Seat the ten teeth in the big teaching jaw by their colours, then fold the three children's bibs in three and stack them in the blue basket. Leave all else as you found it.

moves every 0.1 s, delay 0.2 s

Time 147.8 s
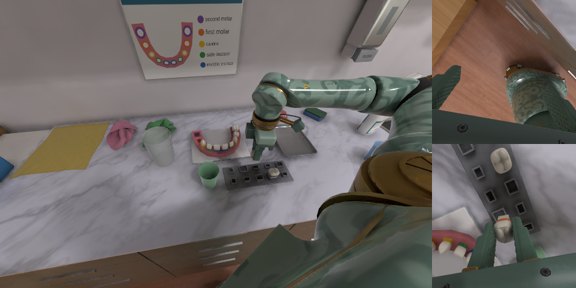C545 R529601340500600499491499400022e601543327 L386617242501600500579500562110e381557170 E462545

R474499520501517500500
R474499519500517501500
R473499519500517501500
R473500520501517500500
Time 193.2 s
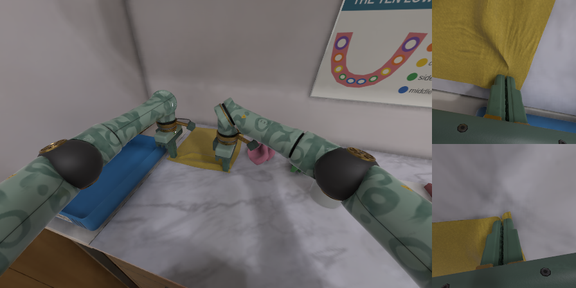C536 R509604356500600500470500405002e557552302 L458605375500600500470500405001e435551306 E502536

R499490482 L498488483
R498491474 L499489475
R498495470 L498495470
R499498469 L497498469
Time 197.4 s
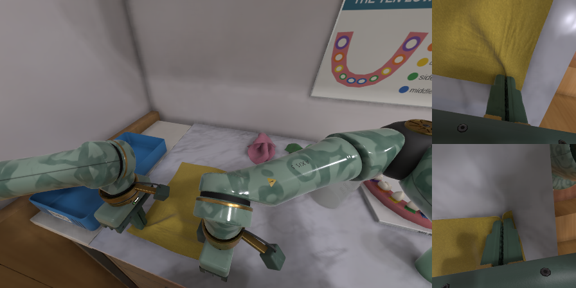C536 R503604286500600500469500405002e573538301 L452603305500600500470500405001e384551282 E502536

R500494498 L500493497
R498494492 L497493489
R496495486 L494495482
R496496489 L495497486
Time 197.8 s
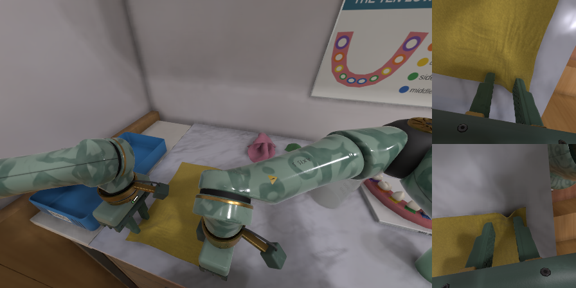C536 R503602286500600500469500405026e573537301 L452601304500600500470500405025e383549282 E502536

L499499494
L501500499
hold
R500500499500500500506 L500500499500500500506
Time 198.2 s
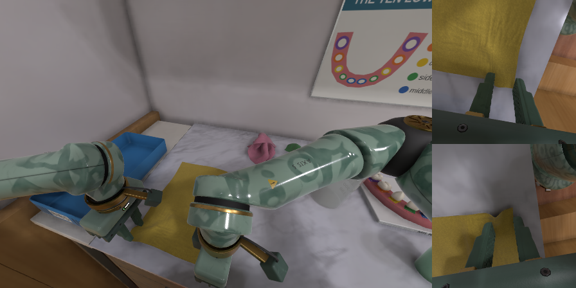C536 R502600283500600500470500405026e571537301 L451600299500600500470500405025e381548280 E502536

R500502499 L500502498
R500505498 L501504497
R499507498 L501506497
R499507499 L501507498
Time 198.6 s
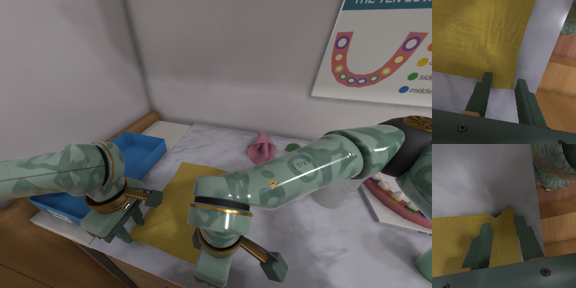C536 R502601283500600500469500405032e571537301 L451601299500600500470500405031e381549280 E502536

R500507500 L500507499
R500507500 L500507500
hold
L500502500
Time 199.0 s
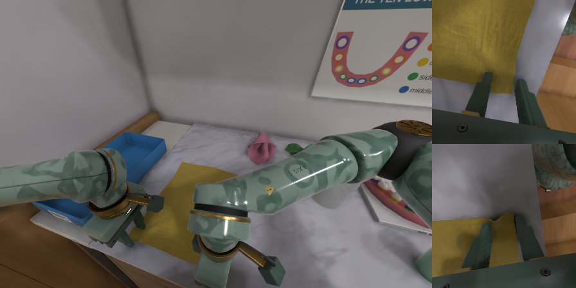C536 R502604282500600500469500405032e571539301 L451604298500600500470500405031e381551280 E502536

hold
hold
R500503500500499500497 L500502500500500500497
R500503500500499500496 L500502500500500500508
L500502500500500500497
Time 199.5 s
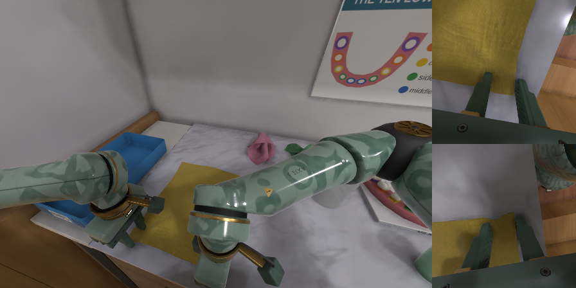C536 R502604283500600500470501405032e571539302 L451604299500600500470500405031e381551280 E502536

R501503499499500500497
L500502500500500500497
R500503500500500500497
L499502500500500500497
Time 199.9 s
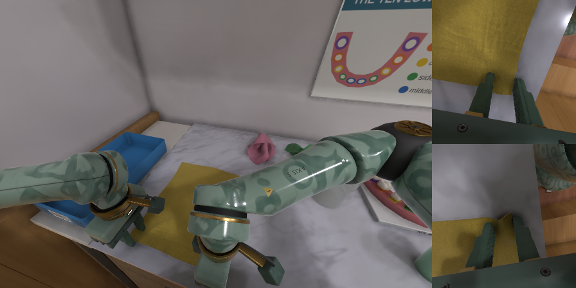C536 R502604282501600500470500405026e571539301 L451604299500600500470500405024e381551280 E502536

R500503499500500501497
L500502500500500499497
R500503499499500500497
L500502500500500500497
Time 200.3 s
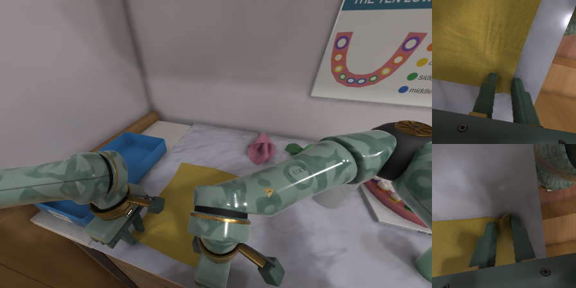C536 R502604282500600501470501405020e571539301 L451604299500600500470500405018e381551280 E502536

R501503500499500500497
L500502500500500500497
R500503499500500500497
L499502500500500500497
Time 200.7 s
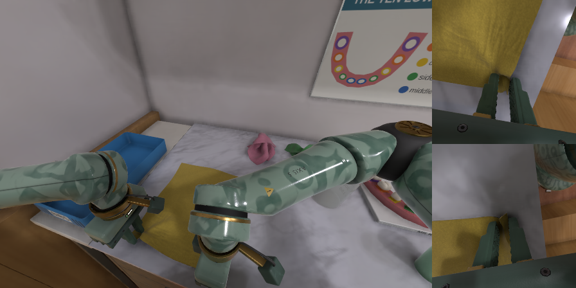C536 R502604283500600500470500405014e571539301 L451604299500600500470500405013e381551280 E502536

R500503499499500500497
L500502500500500500497
R500503499499500500497
L500502500500500500497
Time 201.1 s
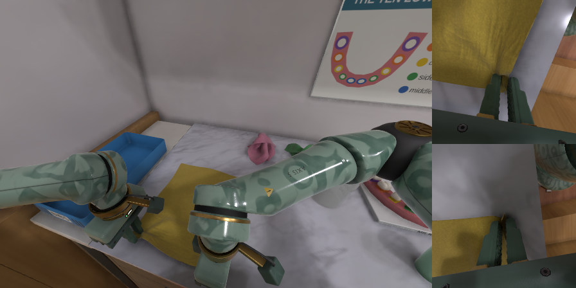C536 R502604283500600500470500405008e571539301 L451604299500600500470500405007e381551280 E502536

hold
hold
hold
R501503499500501500496
hold
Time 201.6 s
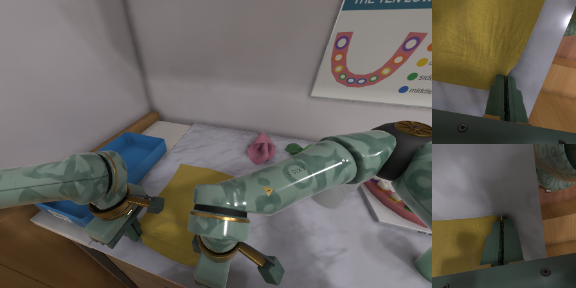C536 R502604283500600500470500405003e571539301 L451604299500600501470501405003e381551280 E502536

hold
R501496501498499501506 L500494501498500501500
R502489502496499501500 L500487503496500501500
R502485505495500501500 L502483505495500501500
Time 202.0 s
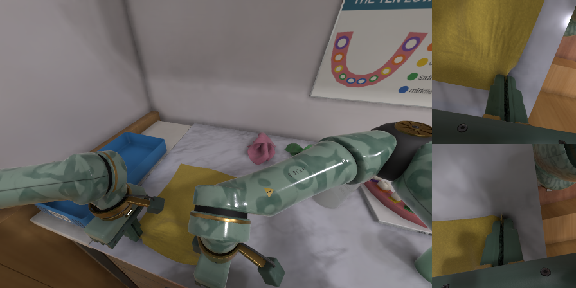C536 R502604282500600500470500405002e571539301 L451604299500600500470500405003e381551280 E502536

R502483506495501502500 L503483506495500502500
R503484509495500502500 L503484508495500502500
R504485512494500502500 L503485511495500502500
R504486514494500502500 L504486513494500502500
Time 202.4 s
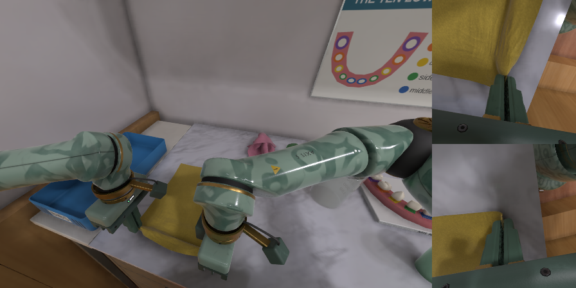C536 R503597285497600492470492405003e576537300 L452597302498600492470492405003e384545284 E502536

R505486516494500502500 L505487515494500502500
R507489518494500502500 L506488518494500502500
R507491520494500502500 L507491520493500502500
R507495521493500502500 L507495521493500502500
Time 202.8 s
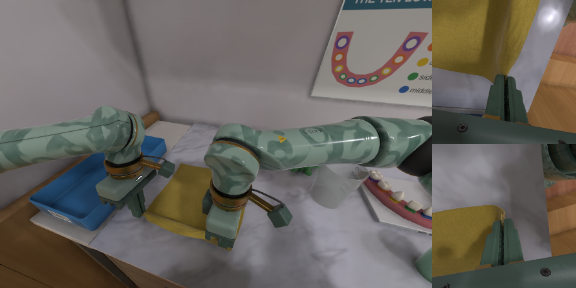C536 R505591292494598483470482406003e581535299 L454591308495598483470482406003e390540289 E502536

R507498522493500502500 L507498522494500502500
R507502521494500502500 L507501521494500502500
R507504520494500502500 L507504520494500502500
R507507519494500502500 L506508518494500502500
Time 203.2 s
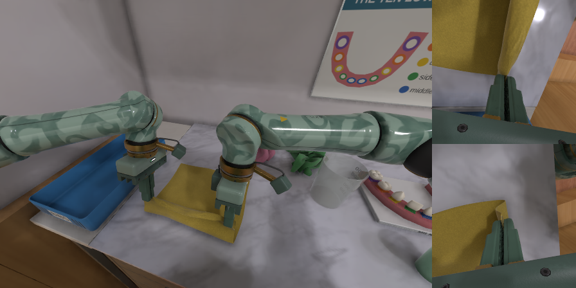C536 R508590302491596473471472409003e583536298 L457590318492596473471472409003e399539295 E502536

R506510517494500502500 L505510517494500502500
R505512515494500501500 L504511514494500502500
R504513512494500501500 L504512512495500502500
R503513509495500502500 L503513510495500502500
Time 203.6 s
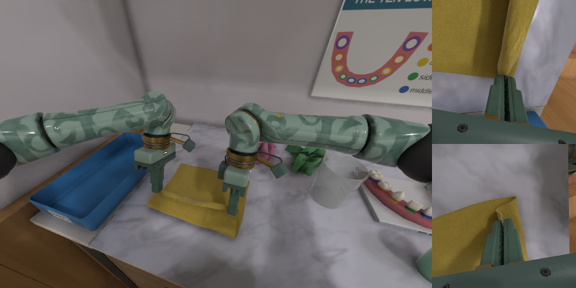C536 R511594309489593464472462412003e582539299 L459594325489593464472462412003e409540300 E502536

R502513507495500502500 L502513508495500502500
R502512505496500501500 L502512505496500502500
R501511503497500501500 L501511503497500501500
R501506501498500501500 L501506501
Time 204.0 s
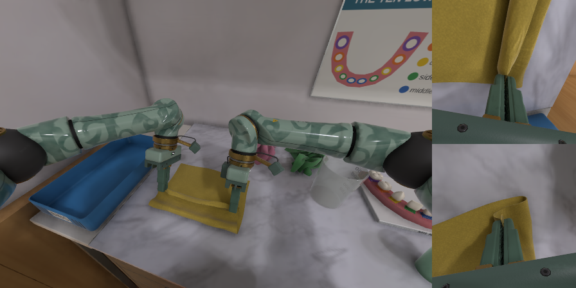C536 R511599313487590457473455415003e581542299 L460599329487589457473455415003e414542302 E502536

hold
R500500500 L500500499
hold
R500500500500500500531 L500500500500500500531
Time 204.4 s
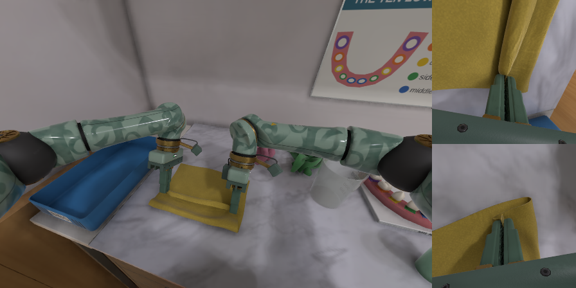C536 R512602313486588455473453416003e580544299 L461601329486589456473454416003e417544303 E502536

R500498500 L500498501
R501497502 L501497502
R501498504 L502497504
R502496505 L502496505
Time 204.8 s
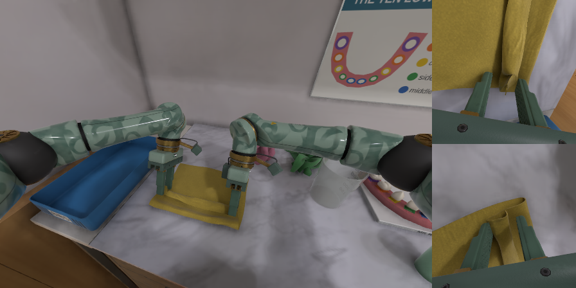C536 R512601314486588455473453416033e580544300 L461601330486589456473454416034e417544303 E502536

R502495505 L502496505
R502496505 L501496504
L501497502
hold
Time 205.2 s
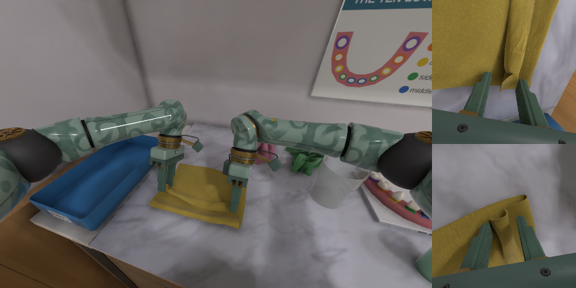C536 R513600316486588455473453416034e579542300 L462600332486589456473454416034e420543304 E502536

hold
hold
hold
hold
